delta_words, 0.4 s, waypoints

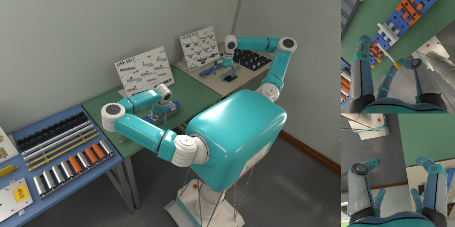R 360 702 1090, 2 100 0, 28 -1 96, 96, tips 0 -55 123, 55 0 123, 0 54 123, -55 0 123. L -56 822 814, -15 98 17, 75 0 66, 7, tips 0 11 123, 76 0 122, 0 -10 123, -76 0 122. Base. Camera 951, 2 70 72, 100 -2 0

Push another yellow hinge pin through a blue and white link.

R right 0 open 1t500500500i500500500m500500500 L right 18 down 61 near 17 tipaway 0 close 7t500486492i499500500m500519488r500500500 B500500500
